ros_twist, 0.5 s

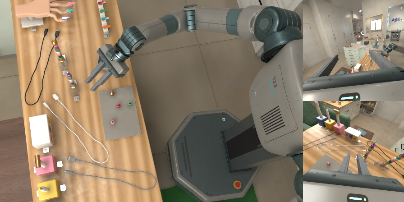R 676 -241 957, 66 35 -67, 47 -88 0, 28. L 633 274 1283, 60 -80 -7, -80 -60 0, 128. Base. Camera 602 218 2115, -12 -30 -95, -99 13 9

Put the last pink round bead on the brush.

right_twist: {linear: {x: -0.107, y: 0.148, z: -0.128}, angular: {x: 0.01, y: 0.01, z: 0.34}}
right_gripper: {position: 0.028}
left_twist: {linear: {x: 0.000, y: 0.000, z: 0.000}, angular: {x: 0.00, y: 0.00, z: 0.00}}
left_gripper: {position: 0.128}
cmd_vel: {linear: {x: 0.000, y: 0.000}, angular: {z: 0.000}}
